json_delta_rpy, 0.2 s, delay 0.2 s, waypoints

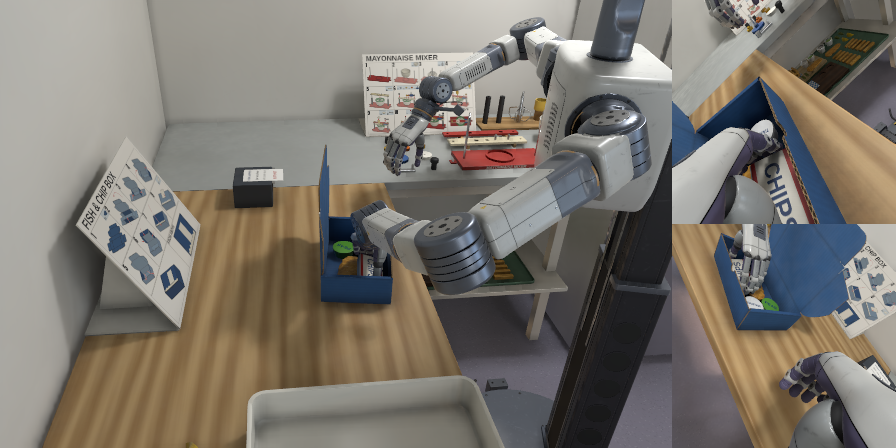R 419 -302 127, 1 0 -100, 64 76 1, 66, tips 15 6 124, 21 88 126, 4 88 126, -12 88 121, -28 90 109. L 462 72 28, 1 0 -100, -14 99 -1, 96, tips 17 15 122, 21 -108 123, 4 -107 126, -12 -107 121, -27 -100 105. Base. Camera 368 1148 797, 15 -85 -51, -98 -18 1

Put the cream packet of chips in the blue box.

{"right": {"position": {"x": 1.1, "y": 0.0, "z": -0.7}, "rotation": {"roll": 0.0, "pitch": 0.1, "yaw": 0.0}, "grip": 0.70, "thumb": {"thumb_x": 0.0, "thumb_y": -0.3, "thumb_z": 0.0}, "index": {"index_x": 0.0, "index_y": 0.8, "index_z": 0.0}, "middle": {"middle_x": 0.0, "middle_y": 0.8, "middle_z": 0.0}, "ring": {"ring_x": 0.0, "ring_y": 0.2, "ring_z": 0.0}, "little": {"little_x": 0.0, "little_y": 0.8, "little_z": -0.1}}, "left": {"position": {"x": 14.9, "y": 3.6, "z": -5.3}, "rotation": {"roll": 0.2, "pitch": 0.2, "yaw": 0.1}, "grip": 0.96, "thumb": {"thumb_x": -5.2, "thumb_y": -7.2, "thumb_z": 0.9}, "index": {"index_x": -1.0, "index_y": 7.8, "index_z": 2.6}, "middle": {"middle_x": -0.6, "middle_y": 5.6, "middle_z": 0.6}, "ring": {"ring_x": 0.4, "ring_y": 4.4, "ring_z": 1.1}, "little": {"little_x": -0.3, "little_y": -1.6, "little_z": -0.2}}, "base": {"forward": 0.1, "left": -0.3, "turn_left": 0.0}}
